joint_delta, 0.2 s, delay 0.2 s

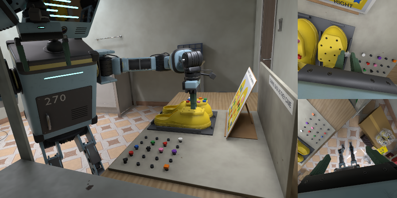R joints 139 26 -72 95 -63 114 -101, 419 -107 407, 0 0 -100, 0 -100 0, 110. L joints 107 60 -77 85 -94 96 -127, 543 426 147, 1 -1 -100, 48 -88 1, 19. Torso joints 426. Base. Camera 1091 -239 440, -77 58 -28, 62 78 -10

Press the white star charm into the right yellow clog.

L499553512448497506396481 B500500500
